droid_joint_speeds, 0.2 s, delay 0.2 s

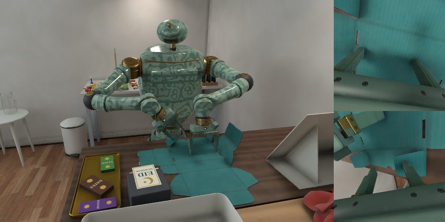R joints 73 45 -71 115 105 -69 80, 467 -59 61, 1 64 -76, 0 -76 -64, 58. L joints 97 15 -98 85 100 -90 100, 572 37 16, 19 0 -98, -1 -100 0, 106. Torso joints 205. Base. Camera 1383 -304 518, -92 20 -34, 21 98 0

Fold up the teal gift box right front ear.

[0.09, 0.01, -0.04, 0.03, 0.03, -0.10, 0.11, 0.48, 0.00, 0.00, 0.00, -0.01, 0.00, 0.00, 0.00, 0.03, 0.001, 0.000, 0.000, 0.00]
